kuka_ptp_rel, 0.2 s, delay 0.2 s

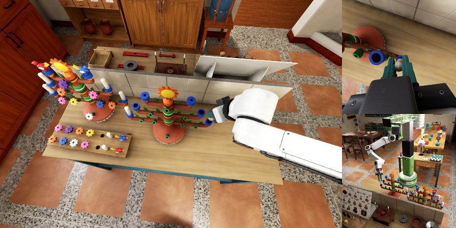R joints 45 72 -117 120 43 -59 46, 803 148 217, 31 29 -91, 69 -73 0, 17. Torso joints 599. Base. Head 20 63. Camera 502 217 720, 43 16 -89, 35 -94 0

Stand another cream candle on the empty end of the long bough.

PTP_REL {A1 0.01, A2 -0.13, A3 -0.09, A4 -0.08, A5 -0.15, A6 0.03, A7 -0.01}
GRIP(12.1)
